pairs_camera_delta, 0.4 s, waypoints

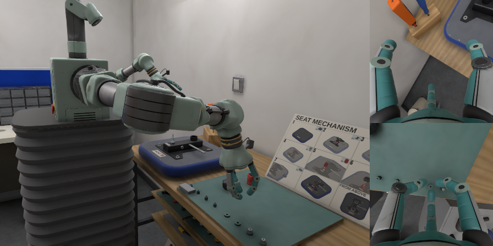R 171 203 782, 24 94 24, 29 16 -94, 22, tips 0 -19 147, 16 10 147, -17 10 147. L -90 -154 1508, 56 81 16, -4 23 -97, 142, tips 0 82 147, 71 -41 147, -71 -41 147. Base. Camera 479, 3 -97 -24

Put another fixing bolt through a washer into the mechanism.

R: position x=+11 y=+49 z=-67 rotation rx=-0.4 ry=-3.1 rz=+15.0 grip=+1 thumb thumb_x=+0 thumb_y=+0 thumb_z=+0 index index_x=+0 index_y=+0 index_z=+0 middle middle_x=+0 middle_y=+0 middle_z=+0 | L: position x=+0 y=+0 z=+0 rotation rx=-0.1 ry=+0.0 rz=+0.0 | base forward=+0 left=+0 turn_left=+0.0
